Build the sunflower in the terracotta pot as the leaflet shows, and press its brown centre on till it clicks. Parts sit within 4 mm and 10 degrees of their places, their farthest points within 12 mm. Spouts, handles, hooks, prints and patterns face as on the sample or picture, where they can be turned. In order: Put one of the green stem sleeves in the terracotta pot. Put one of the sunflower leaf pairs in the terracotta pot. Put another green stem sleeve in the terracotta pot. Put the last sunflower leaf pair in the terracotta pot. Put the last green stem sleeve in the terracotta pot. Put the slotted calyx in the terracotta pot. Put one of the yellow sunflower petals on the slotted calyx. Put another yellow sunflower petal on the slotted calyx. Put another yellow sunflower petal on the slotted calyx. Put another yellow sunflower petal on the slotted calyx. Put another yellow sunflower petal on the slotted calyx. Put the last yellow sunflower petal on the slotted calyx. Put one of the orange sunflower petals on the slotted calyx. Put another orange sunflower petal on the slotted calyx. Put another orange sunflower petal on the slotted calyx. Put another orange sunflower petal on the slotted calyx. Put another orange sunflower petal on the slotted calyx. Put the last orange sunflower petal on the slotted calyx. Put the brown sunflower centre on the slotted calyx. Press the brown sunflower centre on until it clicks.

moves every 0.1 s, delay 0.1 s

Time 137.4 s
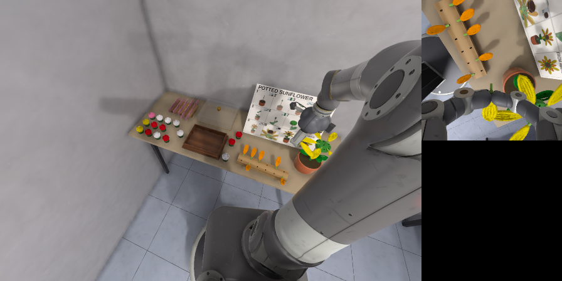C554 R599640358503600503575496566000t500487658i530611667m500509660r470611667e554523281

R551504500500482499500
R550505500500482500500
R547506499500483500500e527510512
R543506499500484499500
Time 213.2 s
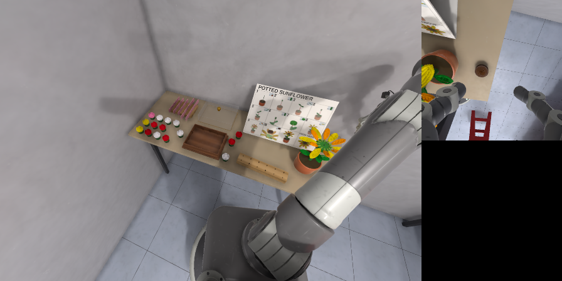C554 R680640366497599483597498476073t500449676i530625657m500545678r470621661e605565316

R503532488497517502500t500501500i500500499m500499500r500504496
R499532486497517502500t500505499i500499501m500498499r500503497
R495532485497517502500t500504500i500503497m500504500r500503497
R490533485497517502500m500503500
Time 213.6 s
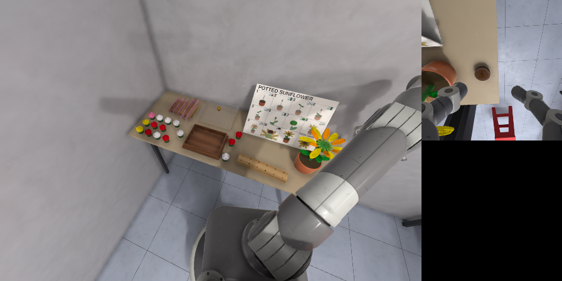C554 R682654361490597479587499451068t500450676i530623658m500541678r470618663e610573317

R487532484497517503500
R485532483497517503500i500505496r500505496e505499493
R485533483498517503500i500505496r500506495
R484533484498516503500
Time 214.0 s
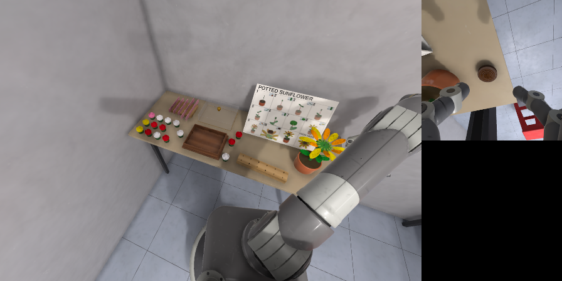C554 R677669354480596479571499430068t500453676i530621661m500544678r470616664e612574316

R486530487499513502500i500502498r500505496
R490524491499509502500r500505496
R495514495499505501500r500505496
R499506498500502500500r500503497
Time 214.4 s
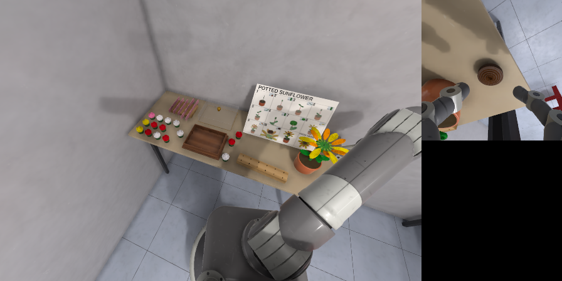C554 R671681348473594481556500417068t500453676i530625657m500544678r470620661e614575314

hold
R500500500
hold
hold
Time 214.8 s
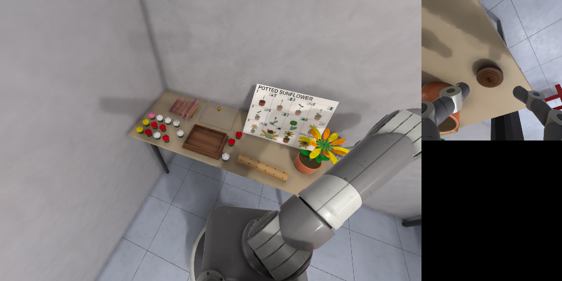C554 R670684348472594482554500416068t500453676i530625657m500544678r470624657e614575314

R493506497500502500500
R488514494500503500500
R490518495500503500500
R495519497
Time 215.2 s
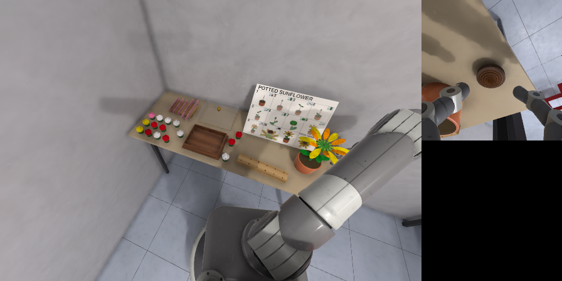C554 R668687346471594482552500414068t500453676i530625657m500544678r470624657e614574314

R499518499
R500515500
R500509500
hold
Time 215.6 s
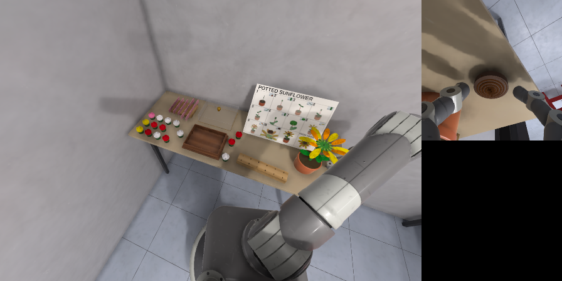C554 R666695346470594483550500414068t500453676i530625657m500544678r470624657e615577315

hold
hold
Rt500508500m500492500
Rt500502500i500499500m500497500
Rt500505499i500496503m500492499r500497503
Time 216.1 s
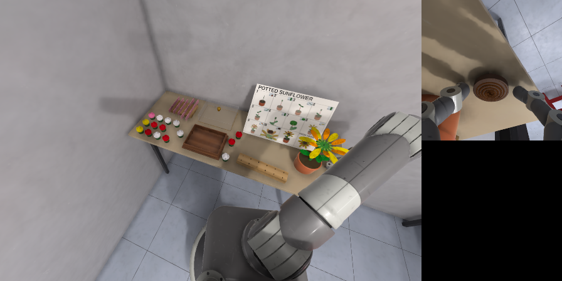C554 R666696346471594483550500414065t500454676i530625657m500543678r470624657e615578315

Rt500505500i500501500m500495500r500501500
hold
Rt500505500m500497500
Rt500502499i500500501m500496499
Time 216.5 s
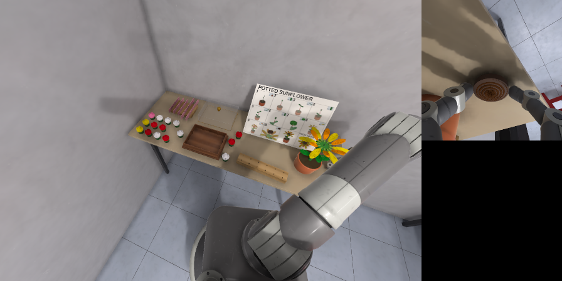C554 R666696346471594483550500414054t500460676i530625657m500537678r470624658e615578315

Rt500504499i500494505m500491498r500497502
Rt500508498i500493506m500486497r500493506
Ri500490508r500491508
R500494500t500509498i500493505m500487497r500493506
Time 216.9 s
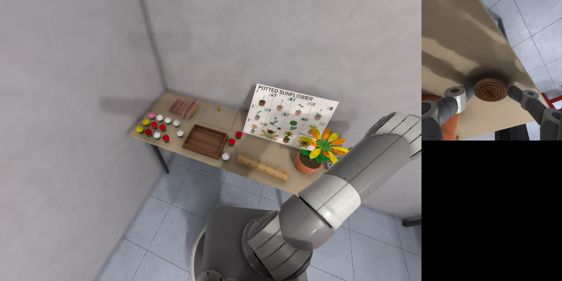C554 R666696346471594483550500414051t500460676i530616664m500535678r470617664e615578315

R500485500i500496503r500494504
R502474502500496500500i500499501m500487497r500495503
R506466504500490500500i500501500r500497502
R510462507500485501500
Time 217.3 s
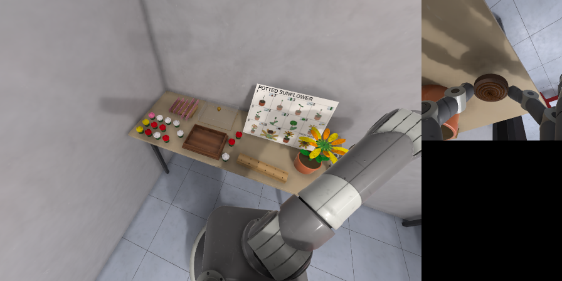C554 R667689346471594482552500415051t500461675i530608670m500535678r470607671e613575314

R511463508499483501500
R510467509499482500500
R509469509500481500500
R508470508500481500500
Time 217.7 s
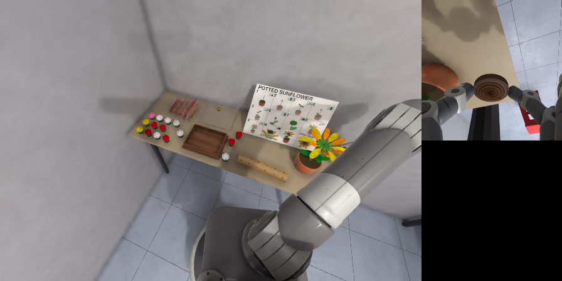C554 R672673349476594476572500430051t500461675i530608671m500535678r470606672e611572315

R507471507499482500500
R505471508499482500500
R503472507500482500500
R502473506500482501500
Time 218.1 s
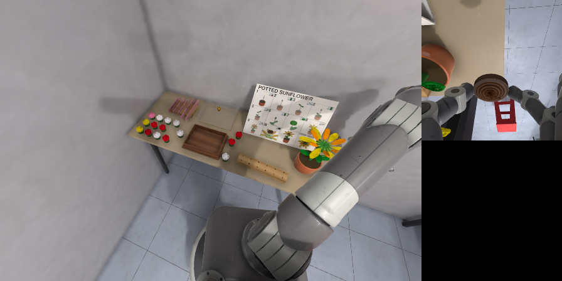C554 R675659353486594469590500457051t500461675i530608671m500535678r470606672e608570317

R500474507500482500500
R496475508499482500500e490487497
R492475506499482500500e489484496
R489475505500482500500e484479496
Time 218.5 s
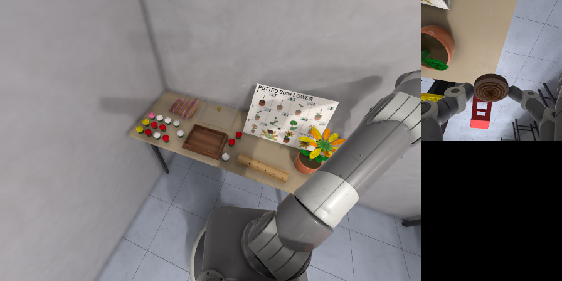C554 R675649356493594467598500480051t500461675i530608671m500535678r470606672e605565317

R483476505500482500500
R476477505500482500500
R471478505499482500500
R464480504499482500500
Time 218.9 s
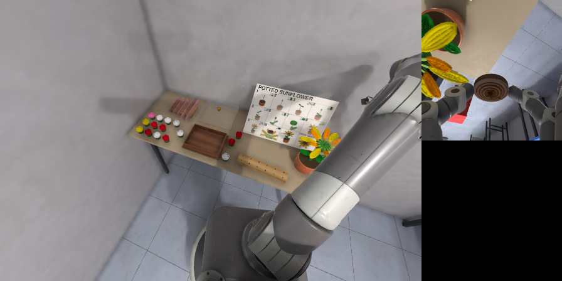C554 R666637358504594466599500511051t500461675i530608671m500535678r470606672e596554314

R457483503500482501500
R454487502500482501500
R453492502500482500500
R456497503500483500500
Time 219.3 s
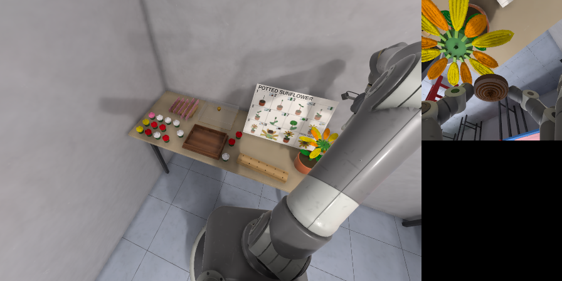C554 R651631359512594468593500536051t500461675i530608671m500535678r470606672e582540307

R463502502499484500500
R473507501499486501500
R484510501500489501500
R492508501500493501500
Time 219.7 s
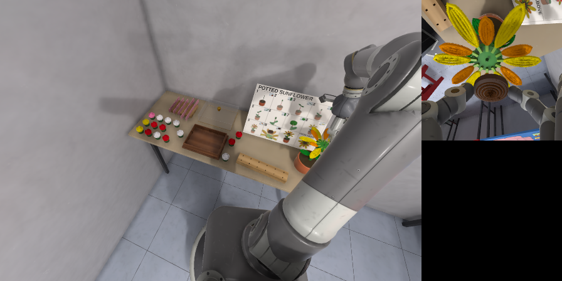C554 R633632360521594472580500560051t500461675i530607671m500535678r470606672e571533300

hold
hold
hold
hold
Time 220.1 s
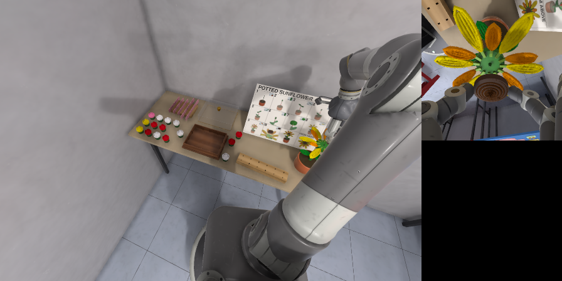C554 R632633360521594473578500563051t500461675i530607671m500535678r470606672e570532300

hold
R497510501
R495520502
R495523502
R497519501
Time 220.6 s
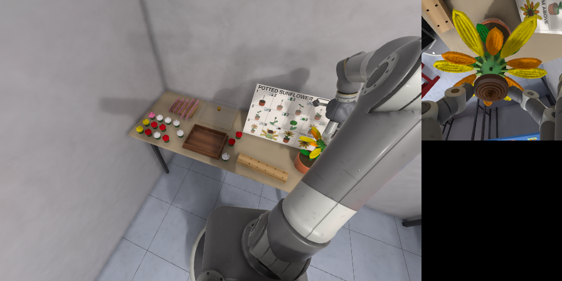C554 R631638361521594473578501563051t500461675i530607671m500535678r470606672e571533301

R499513500e505502501
R499509500
R500505500
hold
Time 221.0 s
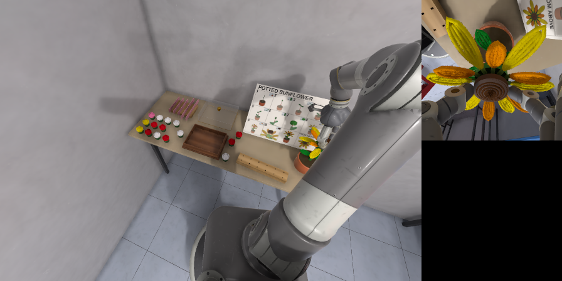C554 R630644361521594473578501563051t500461675i530607671m500535678r470606672e573534303

hold
Rt500507499i500500499m500490498r500501499
Rt500502500m500496500r500501500
Rt500499500i500501500m500501500r500501500
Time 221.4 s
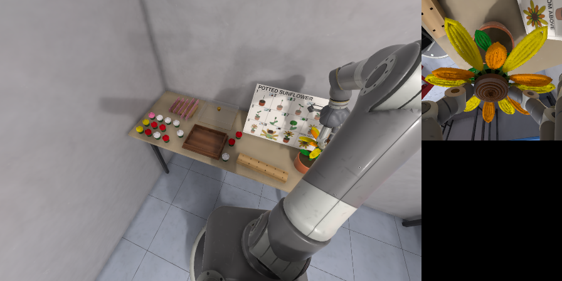C554 R630645361521594473578501563051t500461675i530607671m500535678r470606672e573534303

Rt500498500m500502500
Rt500497500m500503500
Rt500496500m500504500
Rt500496500i500509494m500505500r500509494
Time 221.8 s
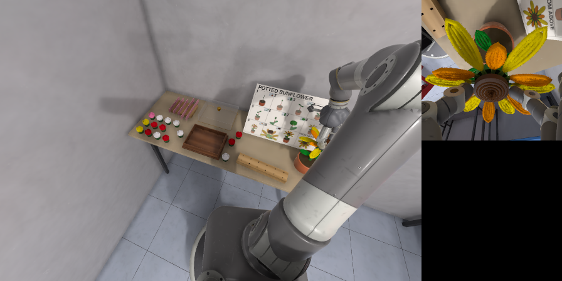C554 R630645361521594473578501563056t500459676i530606671m500537678r470606672e573534303

Ri500513490r500507495
Rm500503500r500513490
Rr500509493
Ri500506495
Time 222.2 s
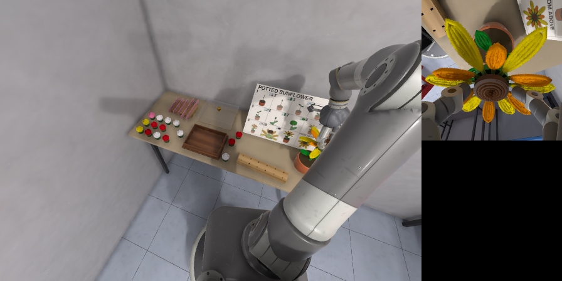C554 R630645361521594473578501563063t500455676i530615665m500542678r470611669e573534303

Ri500505496r500506495
R500498500r500505496
R502491502i500505496r500505496
R506485504i500505496r500505496
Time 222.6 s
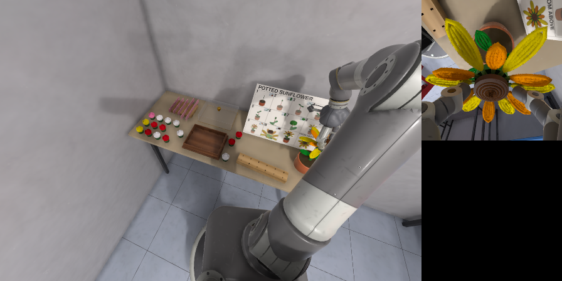C554 R630644361521594473578501563064t500455676i530617664m500543678r470615665e573534303

R513487510i500505496r500505496
R519494514i500505495r500505496
R518500514r500505495
R514502510i500504496r500504496
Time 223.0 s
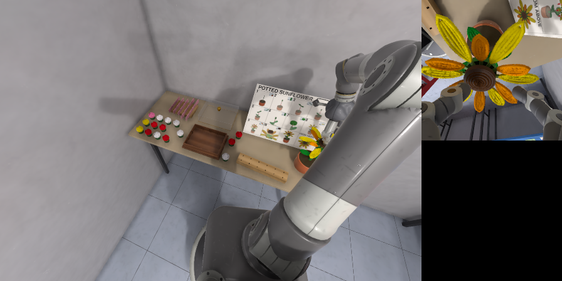C554 R635639365521594473578501563064t500455676i530621660m500543678r470620661e575536305

R507501505501500499500i500503497r500504496
Ri500503497
hold
Ri500503497
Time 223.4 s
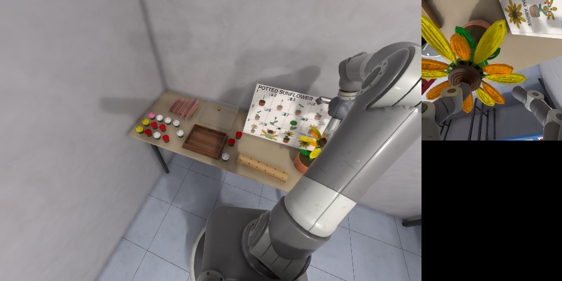C554 R639640368521594474578500563064t500455676i530620661m500543678r470620661e577538307

R500501500i500503497
R500503500i500503497
R500506500i500506494
R500508500
R500511500
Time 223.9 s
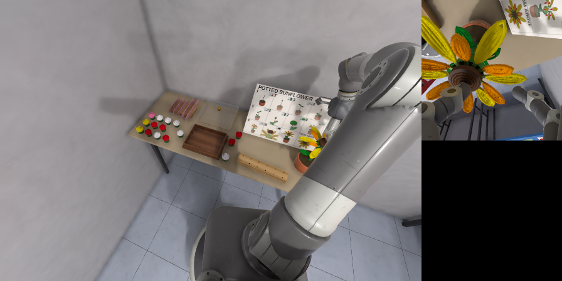C554 R639640368521594474578500563064t500455675i530617663m500543678r470621661e577538308

R500512500t500500501
R500512500
hold
Rt500500502
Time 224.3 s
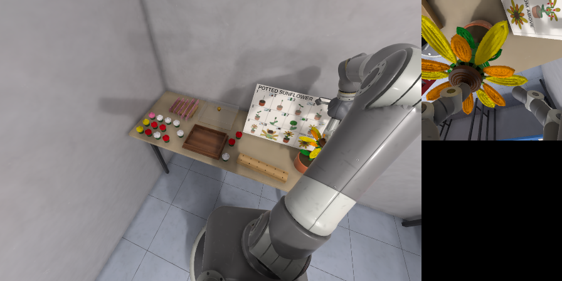C554 R639641368520594473578502563065t500455675i530619662m500543678r470621661e578539309

hold
hold
R501506500
R501502500
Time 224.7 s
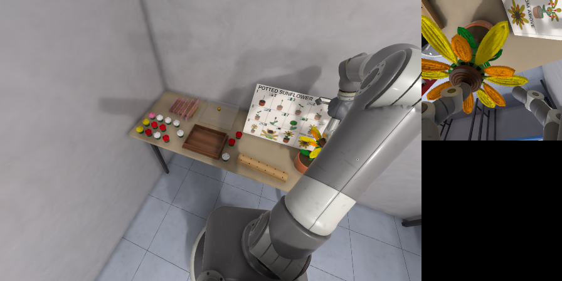C554 R639641368519594472578503563064t500455676i530619662m500543678r470621661e579540309

R500499500
R500496499
hold
R500498500
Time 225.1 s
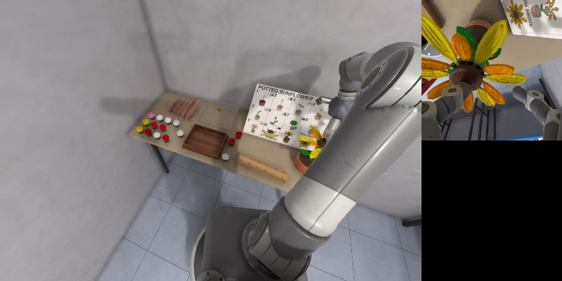C554 R639640368521594473578501563065t500455677i530619662m500543678r470621661e577539308

Rt500500499
hold
R499500499
R494500495
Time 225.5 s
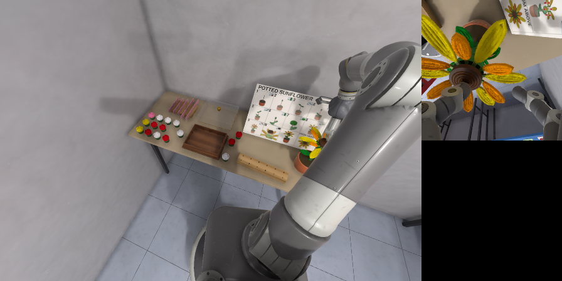C554 R639640368522594474578500563064t500455676i530619662m500543678r470621661e577538307

R488500491
R484500488
R483503488499500500500
R487506490
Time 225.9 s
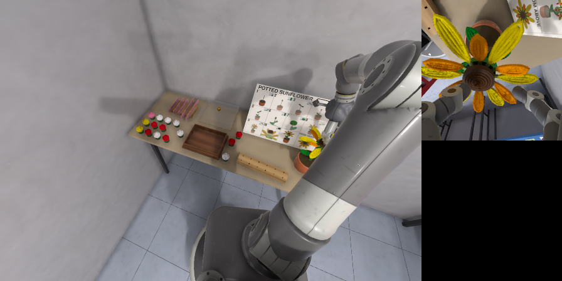C554 R634640364522594474578499563064t500455676i530619662m500543678r470621661e574535304

R491509493
R495510496
R498510499
R500507500
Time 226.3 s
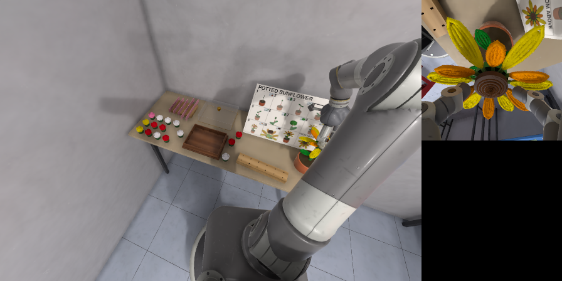C554 R630643361522594473578500563064t500455676i530619662m500543678r470621661e572534303

hold
hold
hold
Rt500504500m500496500r500504496
Rt500507500m500495500
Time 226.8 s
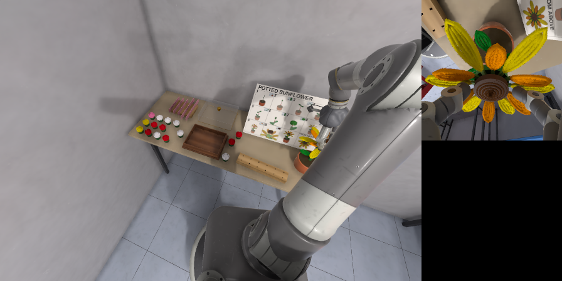C554 R630645361522594473578500563064t500455676i530619662m500542678r470621661e572534303

Rt500504500i500505496m500494500r500503497
Rt500509499i500502498m500487498r500500499
Rt500514497i500497502m500479495r500497503
Rt500515497i500493505m500480495r500494504
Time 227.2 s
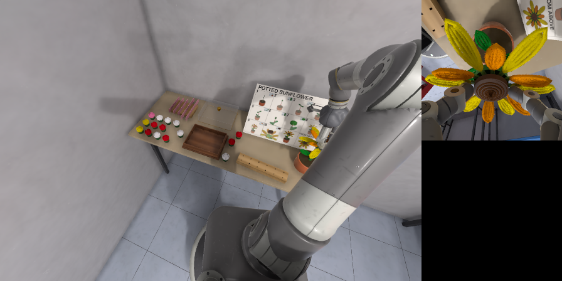C554 R630645361522594473578500563052t500460676i530619662m500535677r470618663e572534303

R500499500t500515497i500494505m500480495r500494504
R501498500i500497502r500493505
Ri500499500r500492505
Ri500499501r500492505
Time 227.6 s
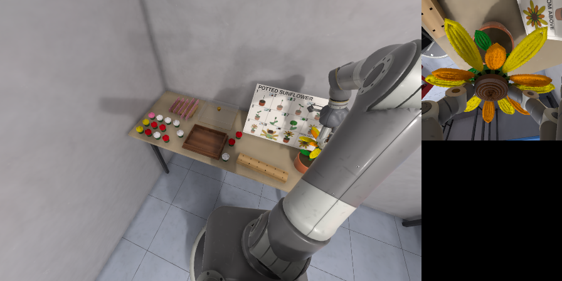C554 R630645361521594473578500563050t500461676i530609669m500534677r470610668e572534303

Ri500495503
Ri500494503r500494503
Ri500497502
Ri500497502r500496502
